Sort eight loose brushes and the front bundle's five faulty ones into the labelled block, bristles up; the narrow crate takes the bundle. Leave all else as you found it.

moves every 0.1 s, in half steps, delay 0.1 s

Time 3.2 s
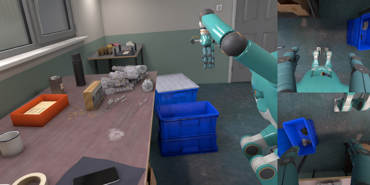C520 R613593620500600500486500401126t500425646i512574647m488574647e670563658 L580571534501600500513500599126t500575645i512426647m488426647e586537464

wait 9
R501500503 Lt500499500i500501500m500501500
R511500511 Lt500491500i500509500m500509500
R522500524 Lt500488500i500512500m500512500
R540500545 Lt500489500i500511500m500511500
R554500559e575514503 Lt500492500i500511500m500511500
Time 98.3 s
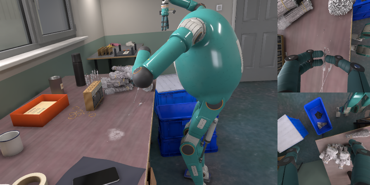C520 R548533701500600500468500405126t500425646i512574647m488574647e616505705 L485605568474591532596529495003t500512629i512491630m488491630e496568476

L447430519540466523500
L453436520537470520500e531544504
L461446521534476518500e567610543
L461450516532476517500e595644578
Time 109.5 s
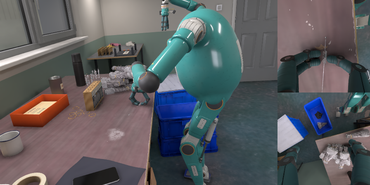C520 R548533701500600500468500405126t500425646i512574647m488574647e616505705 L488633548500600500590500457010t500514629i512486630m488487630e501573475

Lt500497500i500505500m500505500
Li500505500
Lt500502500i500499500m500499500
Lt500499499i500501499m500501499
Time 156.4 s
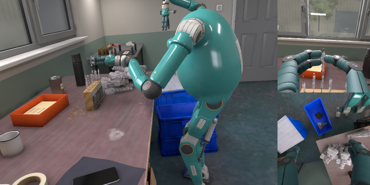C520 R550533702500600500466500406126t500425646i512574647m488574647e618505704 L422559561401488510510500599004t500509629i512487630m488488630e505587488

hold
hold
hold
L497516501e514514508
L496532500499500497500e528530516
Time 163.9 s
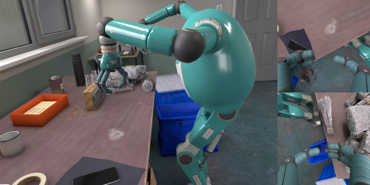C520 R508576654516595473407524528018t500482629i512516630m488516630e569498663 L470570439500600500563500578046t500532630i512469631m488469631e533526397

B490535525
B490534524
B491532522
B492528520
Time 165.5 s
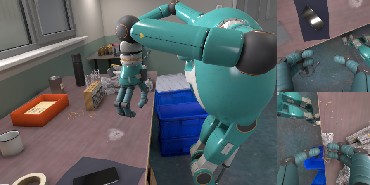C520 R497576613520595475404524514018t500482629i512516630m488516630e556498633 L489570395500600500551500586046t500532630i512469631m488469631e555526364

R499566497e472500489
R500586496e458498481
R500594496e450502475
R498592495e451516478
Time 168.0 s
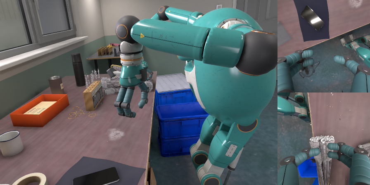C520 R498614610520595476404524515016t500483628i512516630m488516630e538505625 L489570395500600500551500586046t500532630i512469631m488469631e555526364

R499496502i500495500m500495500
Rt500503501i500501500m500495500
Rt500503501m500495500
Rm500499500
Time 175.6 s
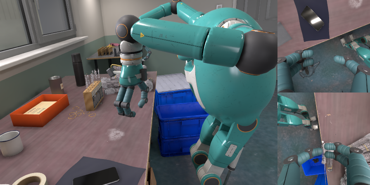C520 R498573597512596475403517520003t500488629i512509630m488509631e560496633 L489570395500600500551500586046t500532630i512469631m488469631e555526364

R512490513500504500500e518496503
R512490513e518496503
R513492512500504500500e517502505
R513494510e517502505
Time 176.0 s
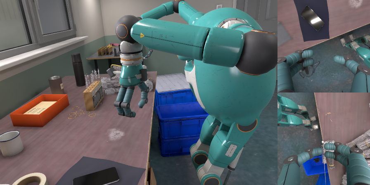C520 R500571600511596475404517522003t500488629i512509630m488509631e564495635 L489570395500600500551500586046t500532630i512469631m488469631e555526364

R513496505501504498500e516500504
R512496503e514502503
R513498501500502500500e516506504
R512498496500502500500e517508507
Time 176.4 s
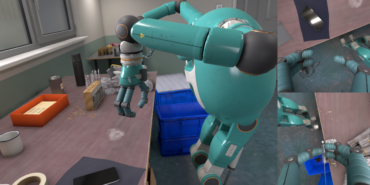C520 R503570601510596475405517525003t500488629i512509630m488509631e567496636 L489570395500600500551500586046t500532630i512469631m488469631e555526364

R513500495e513520512
R510502496e511544520
R504500495e505542519
R501502492e500510504
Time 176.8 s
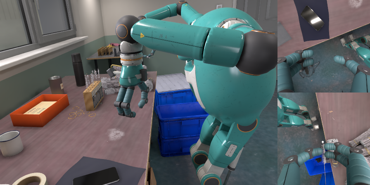C520 R506570600510596474405517526003t500488629i512509630m488509631e569503639 L489570395500600500551500586046t500532630i512469631m488469631e555526364

R503500488499498502500e499488497
R508502486e501492498
R509502484500498500500e499502502
R507504483500496500500e497506503
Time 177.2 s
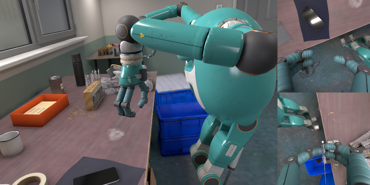C520 R506570597510596474405517525003t500488629i512509630m488509631e569502639 L489570395500600500551500586046t500532630i512469631m488469631e555526364

R503502482500496500500e496506505
R503502482498496499500e490506504
R503502482498496499500e492506503
R504500480500496500500e493504501
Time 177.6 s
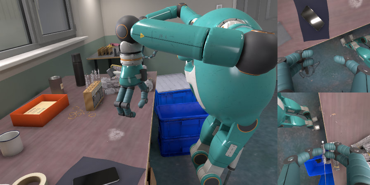C520 R507571594511596474404517522003t500488629i512509630m488509631e568504639 L489570395500600500551500586046t500532630i512469631m488469631e556525364

R505502483500496500500
R504502484500496500500
R503498488500496500500
R503500488500496500500
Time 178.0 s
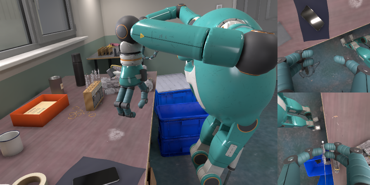C520 R508571590512596475403517519003t500488629i512509630m488509631e567505640 L489570395500600500551500586046t500532630i512469631m488469631e556525364

R503500488500496500500e494498500
R502500490
R500498494500498500500
R502502496
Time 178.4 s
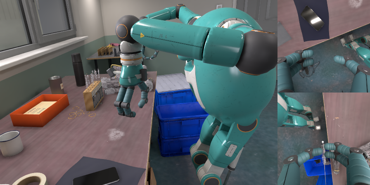C520 R509571588512596475403517517003t500488629i512509630m488509631e566505640 L489570395500600500551500586046t500532630i512469631m488469631e555526364

R501500498500498500500
R501500498
hold
hold
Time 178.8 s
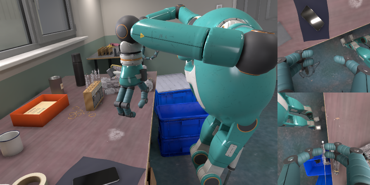C520 R509571587513596475403517516003t500488629i512509630m488509631e565505640 L489570395500600500551500586046t500532630i512469631m488469631e555526364

hold
R493496497498504504500
R485492494494508508500
R472486489490514513500
R461482484487520521500
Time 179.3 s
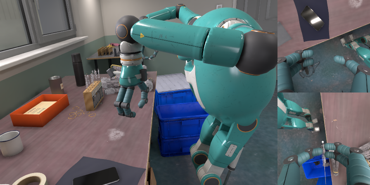C520 R506569586506596471403512521003t500488629i512509630m488509631e567504639 L489570395500600500551500586046t500532630i512469631m488469631e555525364

R448478479484528528500
R439474475479532535500
R431470469478536538500
R425468467477538540500
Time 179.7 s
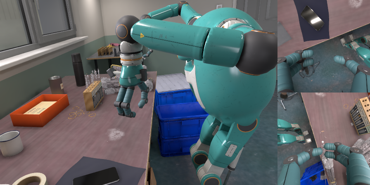C520 R492564580476588460410494543003t500488629i512509630m488509631e571500638 L489570395500600500551500586046t500532630i512469631m488469631e555525364

R423470466477538540500
R427472468476536538500
R439478470478532532500
R449482472482526527500
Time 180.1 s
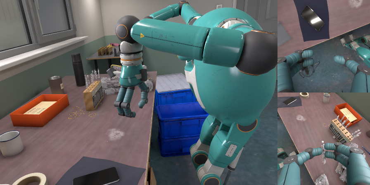C520 R476558573443570458428482567003t500488629i512509630m488509631e570501639 L489570395500600500551500586046t500532630i512469631m488469631e555525364

R454486475485522526500
R455488477486522524500
R455490477486524524500
R453492476486524524500
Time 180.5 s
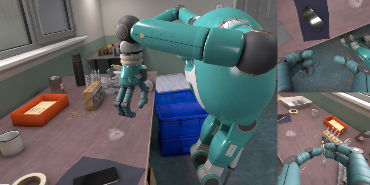C520 R466555568425554462444478580003t500488629i512509630m488509631e563509640 L489570395500600500551500586046t500532630i512469631m488469631e555525364

R442490472481528529500e438614503
R427492468478534537500
R417494466477538540500
R414494462477538540500
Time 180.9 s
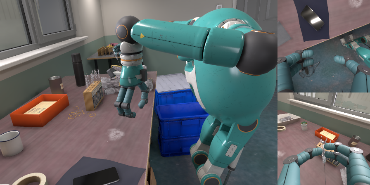C520 R451552561407528475469481593003t500488629i512509630m488509631e547540637 L489570395500600500551500586046t500532630i512469631m488469631e556525364

R416502461478538538500e418666406
R423506462478536537500e438654383
R431508467483532532500e460638376
R440512477487526525500e477612382
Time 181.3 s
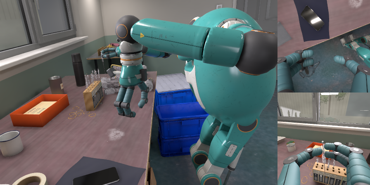C520 R434552554400501498498493600003t500488629i512509630m488509631e534573614 L489570395500600500551500586046t500532630i512469631m488469631e556525364

R450512486490520520500e488580402
R458510491491514516500e495558418
R471508497495508511500e499538444
R487506499498504504500
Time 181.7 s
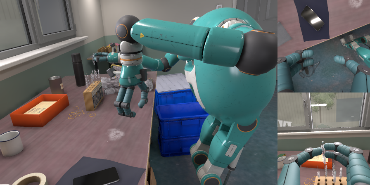C520 R425554552401490509509500600003t500488629i512509630m488509631e533586597 L489570395500600500551500586046t500532630i512469631m488469631e555525364

hold
hold
hold
hold
R485498505501500498500e495502487
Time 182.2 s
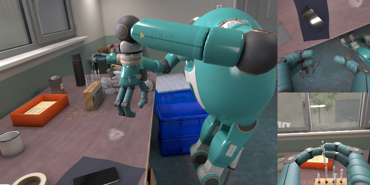C520 R425554552401490510510500600003t500488629i512509630m488509631e532587596 L489570395500600500551500586046t500532630i512469631m488469631e556525364

R474494506500502496500e490504476
R477498503e491502479
R487508501
R495512502
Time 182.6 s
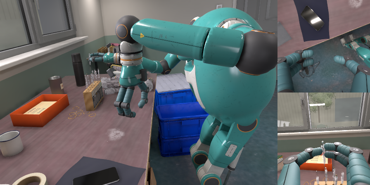C520 R420554553401492511511500599003t500488629i512509630m488509631e531588592 L489570395500600500551500586046t500532630i512469631m488469631e556525364

R497512501
R498512499
R498512499e507512488
R500508500e506512490
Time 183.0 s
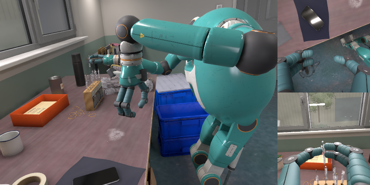C520 R420557553401492511511500599003t500488629i512509630m488509631e532589591 L489570395500600500551500586046t500532630i512469631m488469631e555525364

hold
hold
hold
R497516501499500497500
R496532500
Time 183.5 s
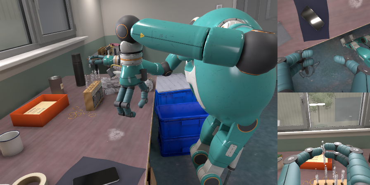C520 R420558553401492511511500599003t500488629i512509630m488509631e533590590 L489570395500600500551500586046t500532630i512469631m488469631e556525364

R494542500500500496500e516518483
R493544501e520522473
R493548501500500496500e519522475
R494548500e518520473
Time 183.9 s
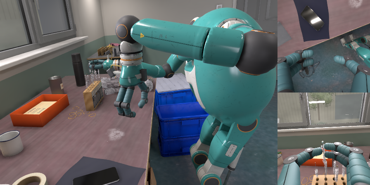C520 R418567554401495511511500599003t500488629i512509630m488509631e536594585 L489570395500600500551500586046t500532630i512469631m488469631e555525364

R493546501500500496500e517520468
R493544501e514516476
R496548500500500496500e513512484
R498542499e513514479
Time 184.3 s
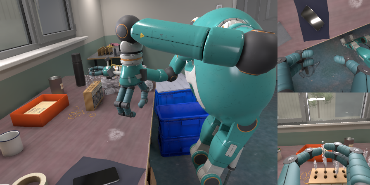C520 R417577554401498511511500599003t500488629i512509630m488509631e540598580 L489570395500600500551500586046t500532630i512469631m488469631e555526364

R498528499e513512475
R500522500t500504498i500495497e511510479
R500508500500500500500t500501499i500498499m500499499e505504487
R502506501t500499500i500501500m500501500
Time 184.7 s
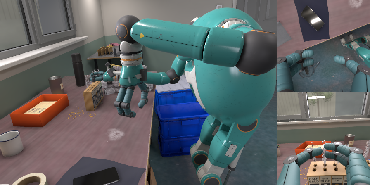C520 R416583554401499511511500599003t500488629i512509630m488509631e542600576 L489570395500600500551500586046t500532630i512469631m488469631e556525364

Rt500498500i500502500m500502500
Rt500497500i500504500m500504500
Rt500494500i500506500m500508500
Rt500496500m500506500
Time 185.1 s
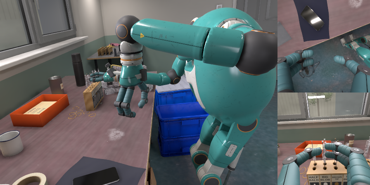C520 R417584554401499511511500599008t500486630i512511630m488511631e542600576 L489570395500600500551500586046t500532630i512469631m488469631e556525364

Ri500504501
hold
R510496498
R528494496
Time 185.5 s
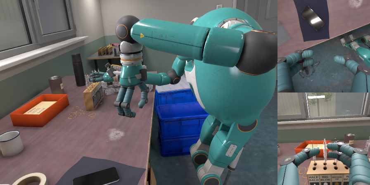C520 R417583554401499511511500599016t500482629i512516631m488516631e543600576 L489570395500600500551500586046t500532630i512469631m488469631e556525364

R544494499m500500499
R552494504501498498500
R554494516506492492500i500501500m500501500e536500560
R557498530513484484500m500501500e531480608
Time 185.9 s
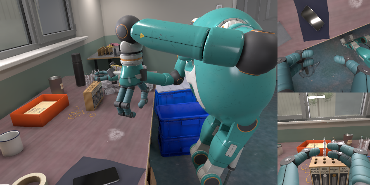C520 R426582554400500509509500600017t500482629i512516631m488516630e550602582 L489570395500600500551500586046t500532630i512469631m488469631e556525364

R563504546518474477500e533454646
R570508555521468470500e537424667
R574508561522468468500e539392668
R578508563523466466500
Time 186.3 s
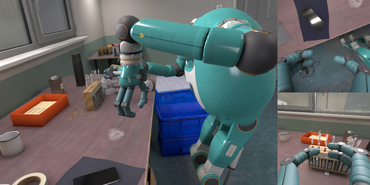C520 R440583564402518491489485598017t500482629i512517631m488517631e558587616 L489570395500600500551500586046t500532630i512469631m488469631e556525364

R576508562525466467500
R573506560524468469500
R572506562522468468500e540322581
R572506562522468468500e536322554
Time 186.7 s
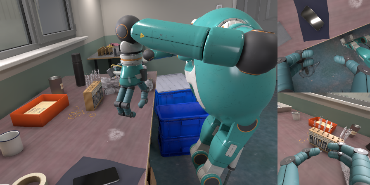C520 R457586576414543475461474588017t500482629i512517631m488517631e567552640 L489570395500600500551500586046t500532630i512469631m488469631e556525364

R566506555520470472500e526330530
R553508546517474475500e508352508
R542508539514478477500
R540508540515480480500
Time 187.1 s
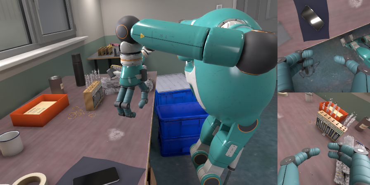C520 R471588587431564466438472573017t500482629i512517631m488517631e570519643 L489570395500600500551500586046t500532630i512469631m488469631e556525364

R540516540515482480500
R536516539514482482500
R537518537514480482500
R544524540516476476500
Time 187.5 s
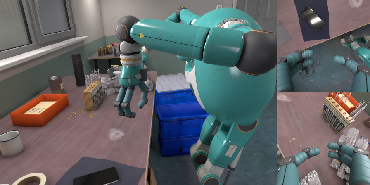C520 R479591595446576465425475561017t500482629i512517631m488517631e570507641 L489570395500600500551500586046t500532630i512469631m488469631e556525364

R555534551521470470500
R564544561525464465500
R565548563525462465500
R559544557524466469500
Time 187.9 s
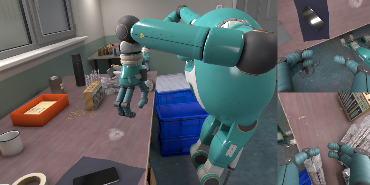C520 R492600607472591468409485538017t500482629i512517631m488517631e570508641 L489570395500600500551500586046t500532630i512469631m488469631e556525364

R547534548520472473500
R536526534515480480500
R521518522510488487500
R513510512506492492500
